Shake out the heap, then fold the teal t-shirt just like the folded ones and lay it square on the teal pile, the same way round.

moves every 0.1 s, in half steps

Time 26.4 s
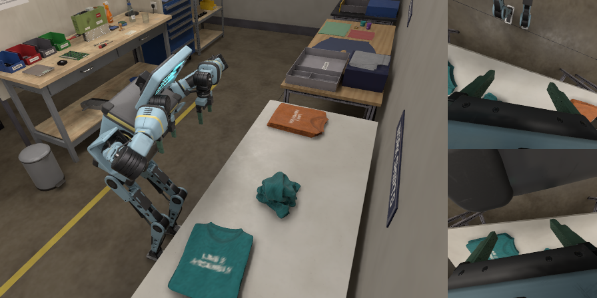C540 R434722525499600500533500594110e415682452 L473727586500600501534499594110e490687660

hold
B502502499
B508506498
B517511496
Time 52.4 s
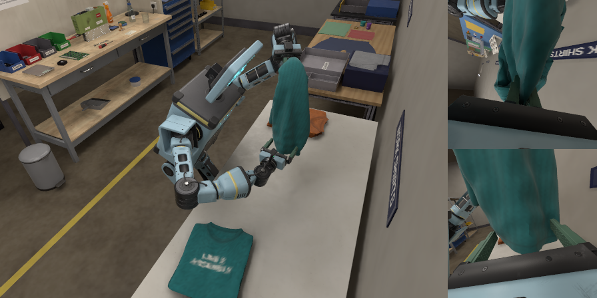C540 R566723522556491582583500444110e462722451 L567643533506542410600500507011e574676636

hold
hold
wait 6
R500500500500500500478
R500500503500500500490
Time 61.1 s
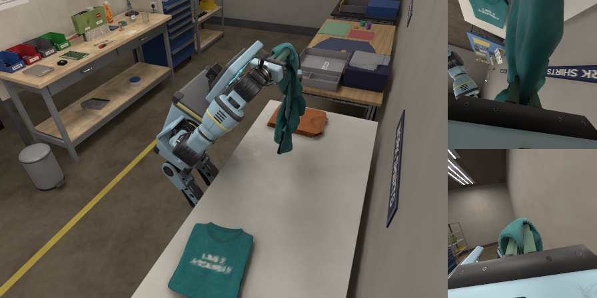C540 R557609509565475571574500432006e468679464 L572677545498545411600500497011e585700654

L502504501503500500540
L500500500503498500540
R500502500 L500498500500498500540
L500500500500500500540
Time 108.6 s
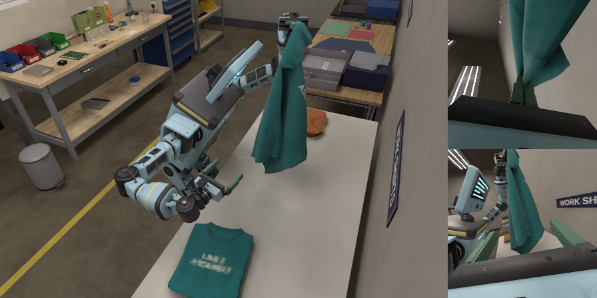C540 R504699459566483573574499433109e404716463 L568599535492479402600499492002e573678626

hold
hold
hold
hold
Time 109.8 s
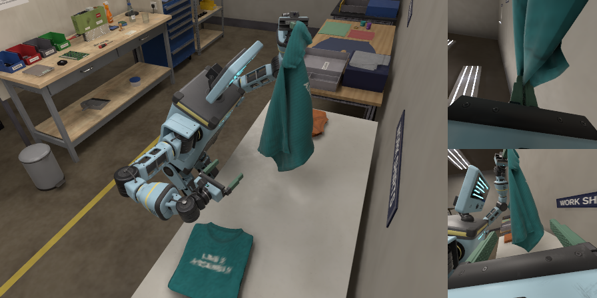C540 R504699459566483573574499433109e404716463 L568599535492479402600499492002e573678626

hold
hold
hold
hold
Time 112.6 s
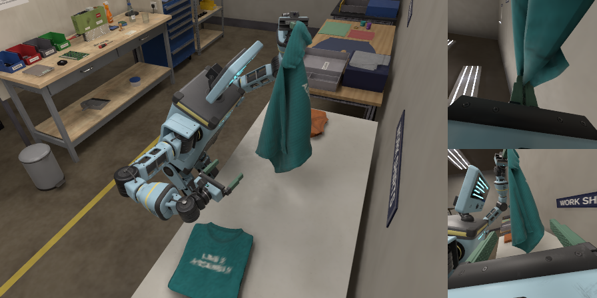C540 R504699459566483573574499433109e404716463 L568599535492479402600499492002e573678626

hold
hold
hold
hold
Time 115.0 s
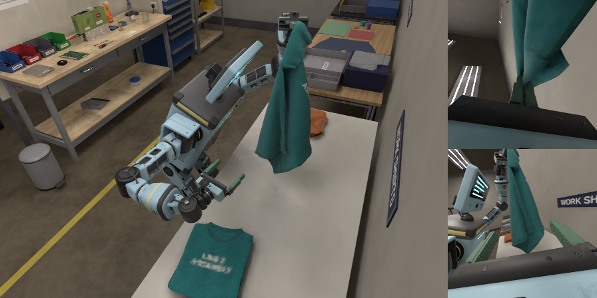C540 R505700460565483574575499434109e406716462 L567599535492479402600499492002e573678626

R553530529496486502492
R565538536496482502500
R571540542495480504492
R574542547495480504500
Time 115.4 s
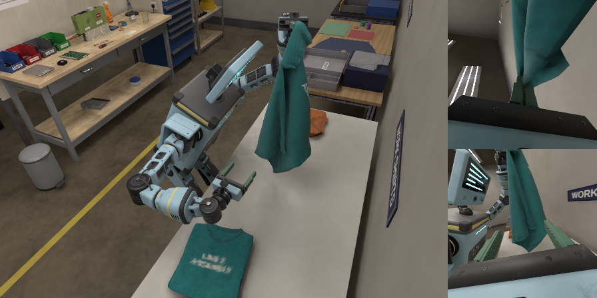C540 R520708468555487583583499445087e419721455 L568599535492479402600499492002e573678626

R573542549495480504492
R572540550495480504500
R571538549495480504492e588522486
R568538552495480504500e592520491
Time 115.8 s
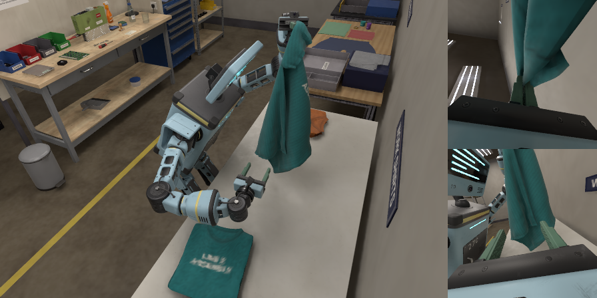C540 R536717479541492591591500459071e439727450 L568599535492479402600499492002e573678626

R569536555493480503493e593518496
R570538556495482504500e594518502
R568534557496484502493e588514507
R566534559494484501500 L499498502
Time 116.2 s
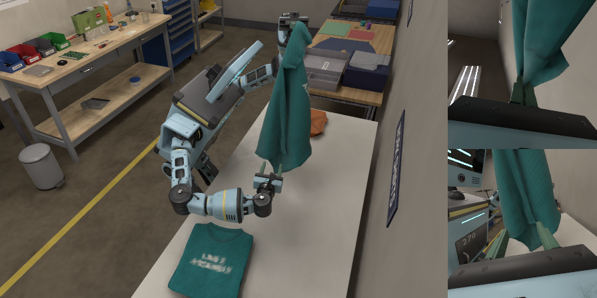C540 R549724490529495596596501471057e459731451 L568599535492479402600499492002e573678626

R565530560494486501495
R559528558496488502500
R549524549497490500500
R534516536497492500500
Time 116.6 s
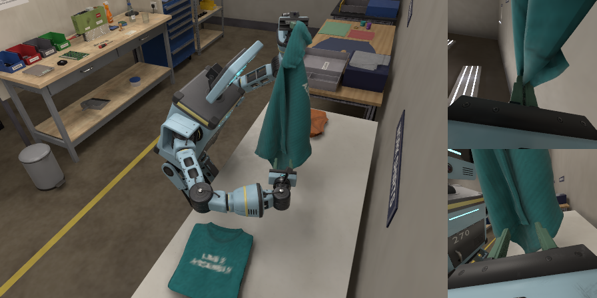C540 R564731504517499599599500483052e477734456 L568599535492479402600499492002e573678626

R520510521
R509504509500498500500
R502502504500500500497
R500500500
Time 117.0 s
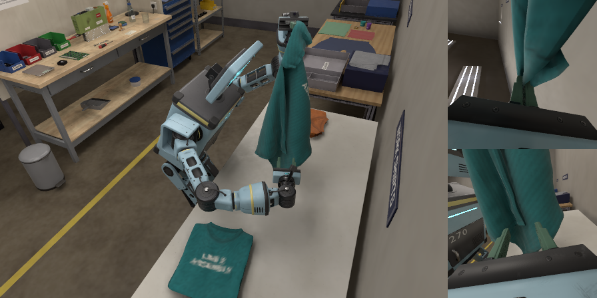C540 R566733507515500599599500485048e481735457 L568599535492479402600499492002e573678626

hold
hold
hold
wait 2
R501500520
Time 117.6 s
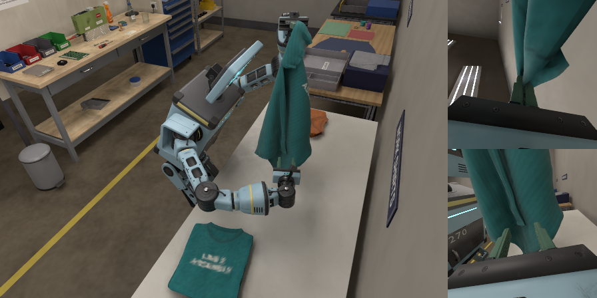C540 R566733508515500599599500485049e481735457 L568599535492479402600499492002e573678626

R504500539498498499500
R506502555e508498503
R505500559500500500500
R504500557
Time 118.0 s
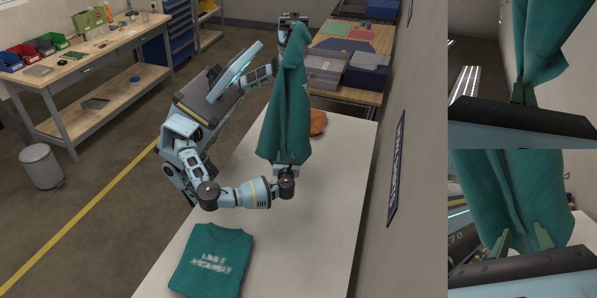C540 R567733520514500599599500486049e482735458 L568599535492479402600499492002e573678626

R505500549
R504502537
R502502526
R501500513
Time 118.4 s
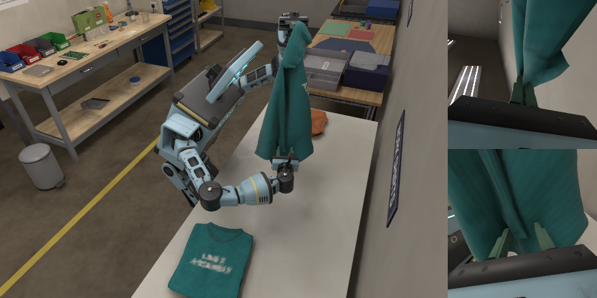C540 R568733527515500599599500485049e484736459 L568599535492479402600499492002e573678626

hold
hold
R500500500500500500460
R500500500500500500460
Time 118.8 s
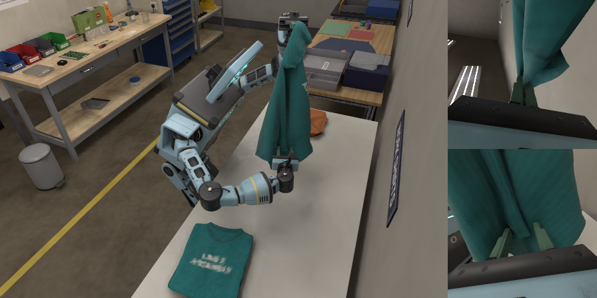C540 R568733527515500599599500485039e484736459 L568599535492479402600499492002e573678626

R500500500500500500460
R500500500500500500490
R500500500500500500491
R500500500500500500495
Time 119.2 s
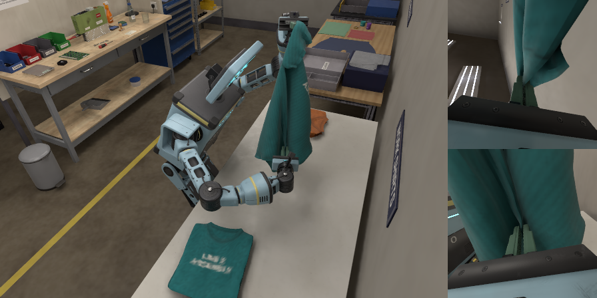C540 R568733527515500599599500485007e484736459 L568599535492479402600499492002e573678626

hold
hold
hold
hold
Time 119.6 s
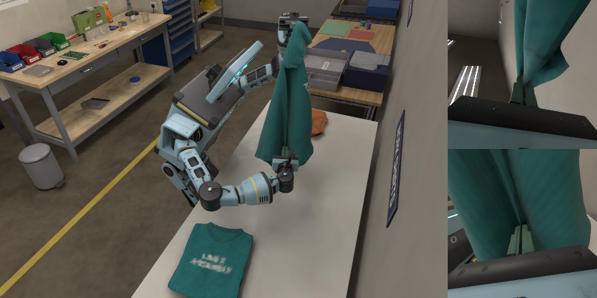C540 R568733527515500599599500485002e484736459 L568599535492479402600499492002e573678626

hold
hold
hold
hold
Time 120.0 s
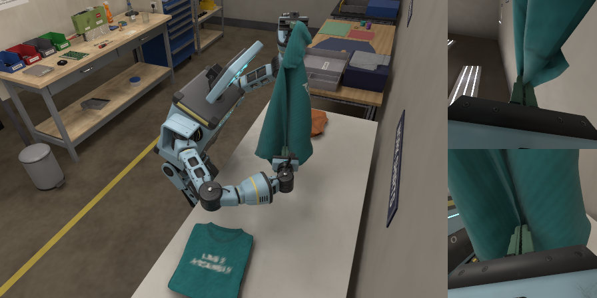C540 R568733527515500599599500485002e484736459 L568599535492479402600499492002e573678626

hold
hold
hold
hold
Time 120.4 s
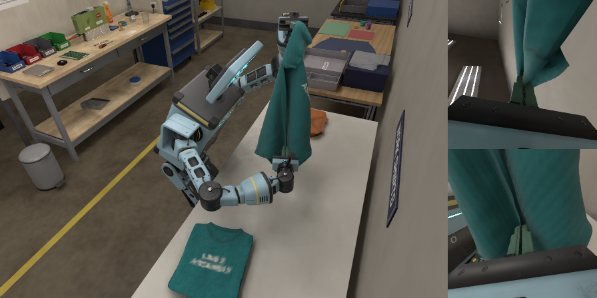C540 R568733527515500599599500485002e484736459 L568599535492479402600499492002e573678626

hold
hold
hold
hold
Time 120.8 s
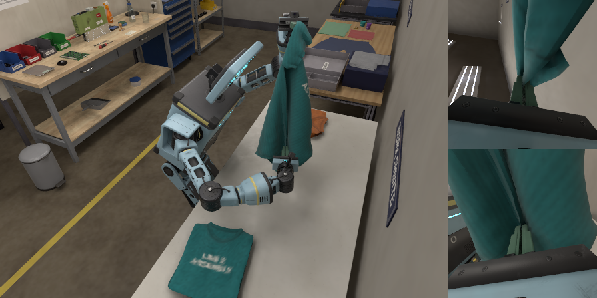C540 R568733527515500599599500485002e484736459 L568599535492479402600499492002e573678626

hold
hold
hold
hold
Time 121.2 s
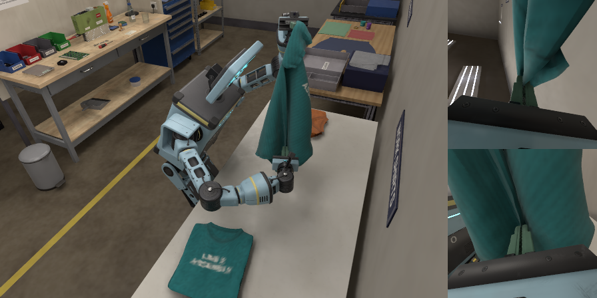C540 R568733527515500599599500485002e484736459 L568599535492479402600499492002e573678626

hold
hold
B495500500
B485501500
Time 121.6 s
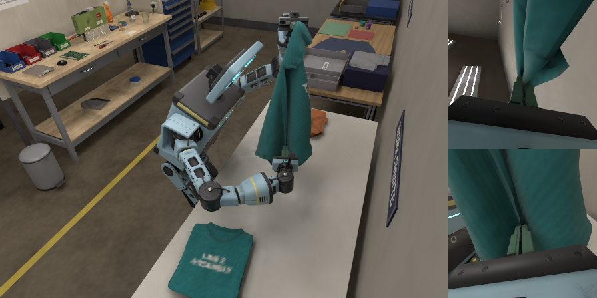C540 R567734527515500599599500485002e483736459 L567599535492480402600499492002e572678626

B475502500
B465503500
B456504500
B449504500
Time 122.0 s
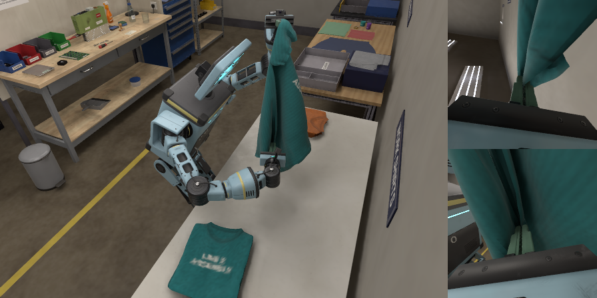C540 R553733536515500599599500485002e471736467 L552599544492479402600499492002e560678633

B443505500
B438505500
B435505500
B434505500
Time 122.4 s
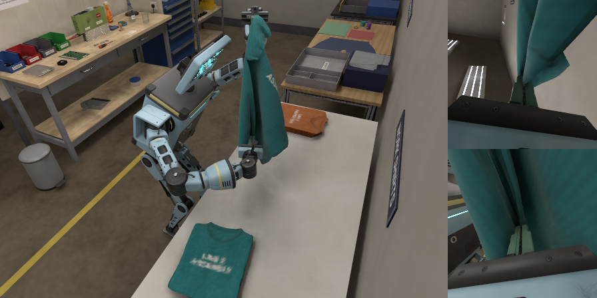C540 R529733551515500599599500485002e448736480 L528598559492479402600499492002e537678647

B434505500
B436505501
R500500500 B439505501
B444505500
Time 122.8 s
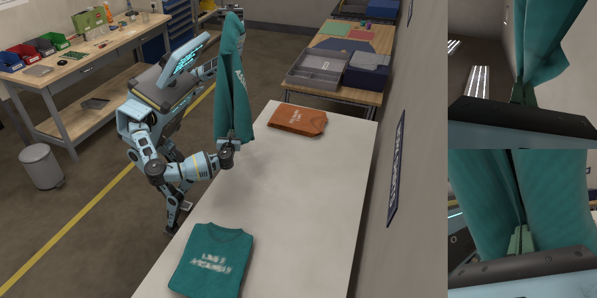C540 R504733565514500599599500486002e423736495 L504598573493479402600499493002e512678662

B451504500
B459503500
B467503500
B477502500
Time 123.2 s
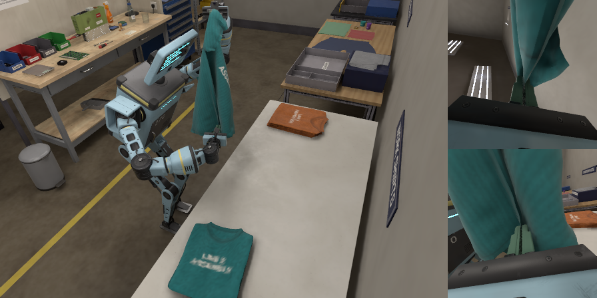C540 R489733574515500599599500485002e407736505 L489598582493479402600499493002e495678672

B487501500
hold
hold
hold
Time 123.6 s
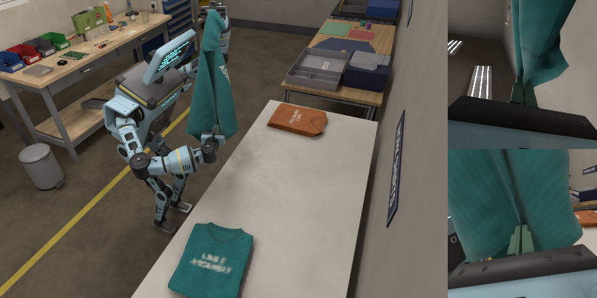C540 R488733575515500599599500485002e404736506 L488599583493479402600499493002e493678673

hold
hold
hold
hold
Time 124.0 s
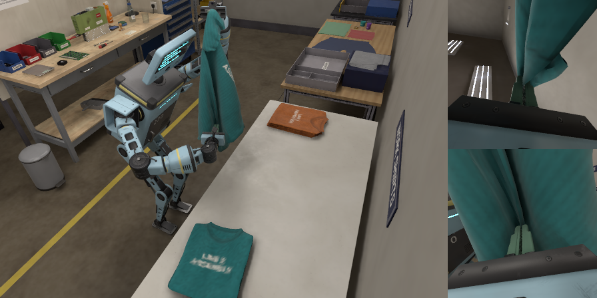C540 R488733575514500599599500486002e404736506 L488598583493479402600499493002e493678673

hold
hold
hold
hold
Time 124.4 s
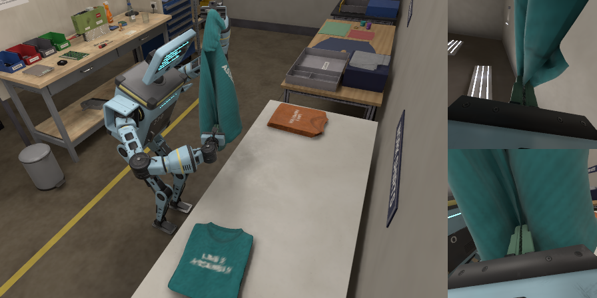C540 R488733575514500599599500486002e404736506 L488598583493479402600499493002e493678673

hold
hold
hold
hold
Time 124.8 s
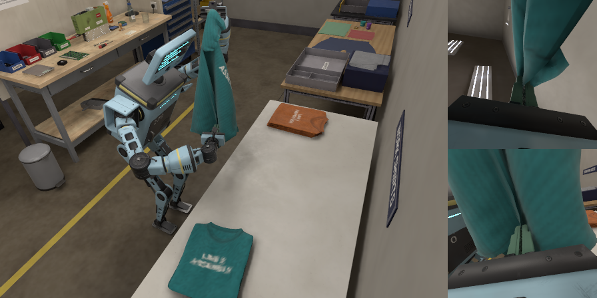C540 R488733575514500599599500486002e404736506 L488599583493479402600499493002e493678673

hold
hold
hold
hold
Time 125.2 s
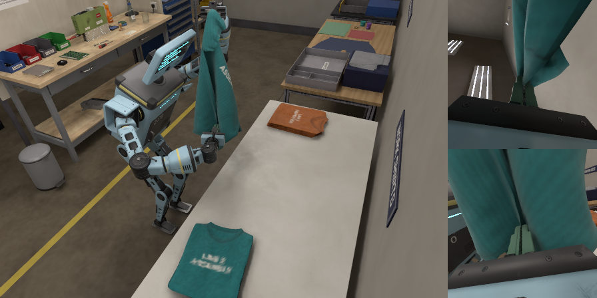C540 R488733575514500599599500486002e404736506 L488599583493479402600499493002e493678673

hold
hold
hold
hold
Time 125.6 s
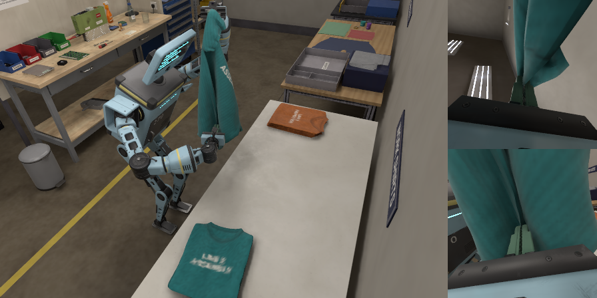C540 R488733575514500599599500486002e404736506 L488599583493479402600499493002e493678673

hold
hold
hold
hold
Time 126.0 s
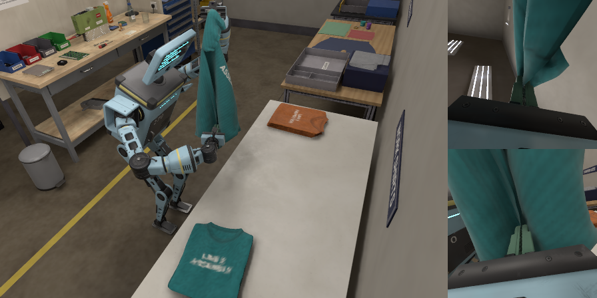C540 R488733575514500599599500486002e404736506 L488599583493479402600499493002e493678673

hold
hold
hold
hold
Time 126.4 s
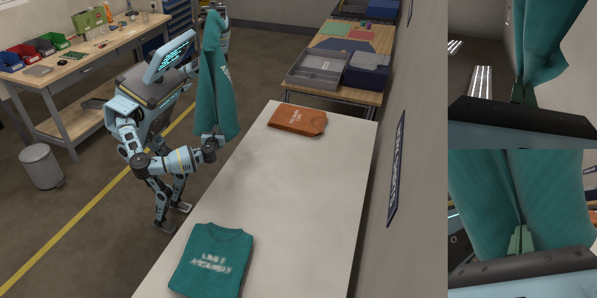C540 R488733575514500599599500486002e404736506 L488599583493479402600499493002e493678673

hold
hold
hold
hold
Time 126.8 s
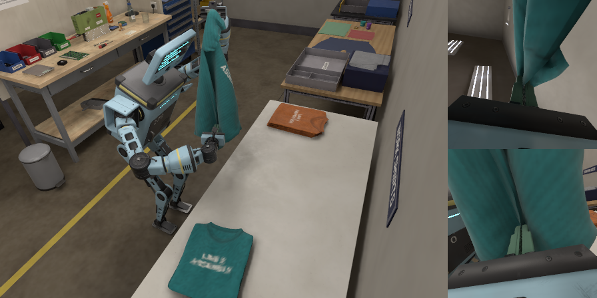C540 R488733575514500599599500486002e404736506 L488599583493479402600499493002e493678673

hold
hold
hold
hold
